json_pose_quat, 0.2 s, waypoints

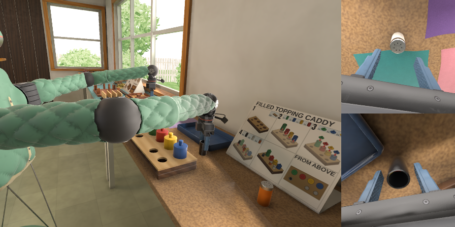R 963 32 830, 0 0 -100, 0 -100 0, 59. L 738 699 909, 0 0 -100, 0 -100 0, 65. Base. Camera 676 -787 1235, 14 95 -29, 99 -13 5
{"right": {"position": [0.963, 0.032, 0.830], "rotation": [0.002, 1.000, 0.000, -0.001], "gripper": 0.059}, "left": {"position": [0.738, 0.699, 0.909], "rotation": [0.001, 1.000, -0.001, 0.000], "gripper": 0.065}, "base": [0.000, 0.000, 0.000]}

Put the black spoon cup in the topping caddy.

{"right": {"position": [0.962, 0.031, 0.831], "gripper": 0.030}}
